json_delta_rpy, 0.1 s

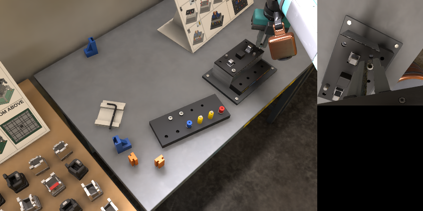R 556 -582 119, -1 0 -100, -89 -45 0, 12. Camera 428 200 823, 32 -44 -84, -81 -59 0

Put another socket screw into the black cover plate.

{"arm": {"grip": 0.00}}
